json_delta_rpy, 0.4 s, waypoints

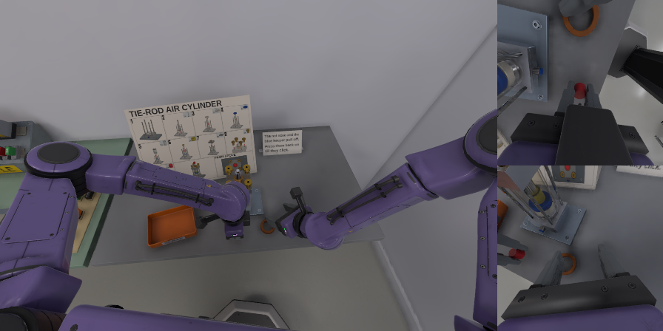R 434 -58 55, 52 45 -73, 66 -76 0, 65. L 367 75 32, 0 0 -100, -98 -20 0, 23. Base. Head 6 51. Camera 126 8 685, 62 6 -78, 10 -99 0

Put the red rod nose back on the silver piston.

{"right": {"position": {"x": -0.3, "y": 0.0, "z": 0.1}}, "left": {"position": {"x": 30.4, "y": -7.9, "z": 150.1}, "rotation": {"roll": 0.1, "pitch": 0.2, "yaw": 0.0}, "grip": 0.00}, "base": {"forward": 0.1, "left": 0.0, "turn_left": 0.0}}
